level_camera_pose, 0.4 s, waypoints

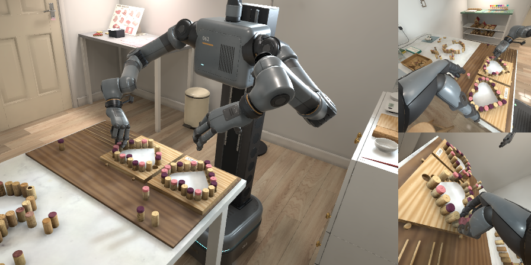R -277 614 1028, -15 97 -21, 58 -9 -81, 7, tips 16 30 124, 25 62 125, 6 45 63, -14 43 56. L 76 394 738, -2 86 50, 97 -10 22, 96, tips 17 13 122, 29 -106 123, 6 -107 125, -18 -107 121. Base. Camera 675, 3 47 88, 100 -6 0
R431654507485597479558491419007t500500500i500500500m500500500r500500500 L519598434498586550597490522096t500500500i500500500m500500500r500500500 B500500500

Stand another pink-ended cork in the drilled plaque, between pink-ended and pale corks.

R431652507485597479558491419012t500497500i500503500
